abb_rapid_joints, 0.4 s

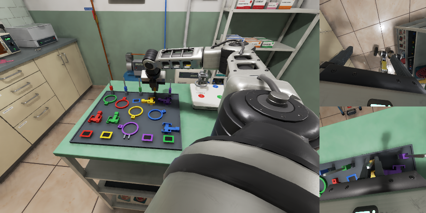R joints 88 79 -97 93 64 -75 79, 451 -540 917, 22 -37 -90, -86 -51 0, 12. L joints -30 124 32 99 119 -83 25, 420 358 1069, 0 0 -100, 0 -100 0, 110. Torso joints 402. Base. Head -55 40. Camera 89 -70 1285, 44 -63 -64, -82 -57 0
T_ROB_R: MoveAbsJ [88.4,79.5,-97.4,93.2,63.7,-74.5,78.6], vmax, fine, tool0;
T_ROB_R: g_MoveTo 12.0;
T_ROB_L: MoveAbsJ [-29.5,124.2,31.8,98.5,118.8,-83.4,24.7], vmax, fine, tool0;
T_ROB_L: g_MoveTo 110.0;
Set_torso [401.8];
Set_base [0.0,0.0,0.0];
Set_head [-54.9,39.8];

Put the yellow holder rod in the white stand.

T_ROB_R: MoveAbsJ [90.4,80.0,-95.3,93.9,64.7,-78.3,76.9], vmax, fine, tool0;
T_ROB_R: g_MoveTo 0.0;
Set_base [0.1,0.1,0.0];
